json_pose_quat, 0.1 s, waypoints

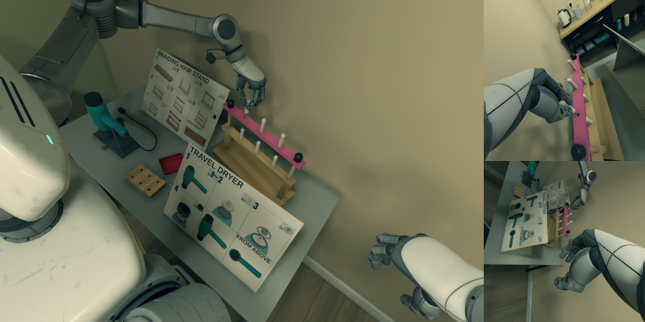R 363 -418 460, 22 -14 -96, 51 86 -1, 43, tips 14 21 134, 26 80 136, 7 80 135, -11 44 71. L 655 117 328, 1 -1 -100, -28 96 -1, 2, tips 17 -41 134, 26 -58 135, 6 -62 135, -11 -47 60. Base. Camera 102 -264 861, 52 34 -78, 66 -75 11
{"right": {"position": [0.363, -0.418, 0.460], "rotation": [0.127, 0.262, 0.956, -0.041], "gripper": 0.043, "thumb": [0.014, 0.021, 0.134], "index": [0.026, 0.080, 0.136], "middle": [0.007, 0.080, 0.135], "ring": [-0.011, 0.044, 0.071]}, "left": {"position": [0.655, 0.117, 0.328], "rotation": [0.005, -0.142, 0.990, -0.006], "gripper": 0.002, "thumb": [0.017, -0.041, 0.134], "index": [0.026, -0.058, 0.135], "middle": [0.006, -0.062, 0.135], "ring": [-0.011, -0.047, 0.060]}, "base": [0.000, 0.000, 0.000]}

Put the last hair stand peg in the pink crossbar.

{"right": {"position": [0.364, -0.418, 0.460], "gripper": 0.044, "thumb": [0.014, 0.020, 0.134], "index": [0.025, 0.080, 0.136]}, "left": {"position": [0.651, 0.124, 0.322], "rotation": [0.008, -0.141, 0.989, -0.037], "gripper": 0.000, "thumb": [0.018, -0.050, 0.131], "index": [0.025, -0.055, 0.134], "middle": [0.007, -0.056, 0.132], "ring": [-0.011, -0.046, 0.061]}, "base": [0.000, -0.001, 0.000]}
